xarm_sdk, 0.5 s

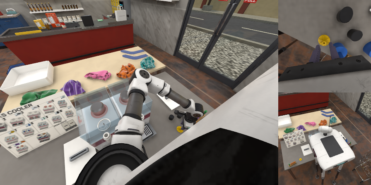R 310 -455 64, 0 0 -100, 71 -71 0, 30. Base. Camera 238 -40 741, 58 -34 -74, -51 -86 0
arm.set_servo_cartesian([310.3, -455.2, 64.3, 180.0, 0.0, 45.0])
arm.set_gripper_position(231)
base.move(0.0, 0.0, 0.0)

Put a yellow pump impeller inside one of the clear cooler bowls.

arm.set_servo_cartesian([309.2, -453.6, 29.0, 179.5, -0.1, 45.0])
